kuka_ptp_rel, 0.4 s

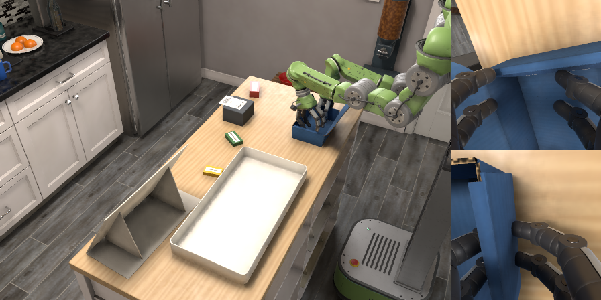R joints -6 -9 44 70 139 130 -128, 488 -127 900, 2 10 -99, -2 -99 -10, 2, tips 18 -26 145, 18 -7 141, -18 -7 142, -18 -25 145. L joints -17 17 57 17 110 160 -72, 475 75 957, -43 11 -89, 85 -29 -45, 59, tips 19 36 146, 18 -38 147, -18 -39 147, -18 39 147. Torso joints 802. Base. Camera 20 1624 2133, 39 -66 -64, -87 -50 -1

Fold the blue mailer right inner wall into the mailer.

R: PTP_REL {A1 -0.01, A2 -0.05, A3 0.14, A4 0.03, A5 -0.13, A6 0.19, A7 -0.11}
R: GRIP(0.0)
L: PTP_REL {A1 -0.86, A2 1.13, A3 -2.36, A4 0.76, A5 -0.71, A6 -0.56, A7 11.41}
L: GRIP(57.9)
L: SET_thumb({thumb_x -0.9, thumb_y 1.5, thumb_z 0.6})
SET_torso({t1 -0.8})
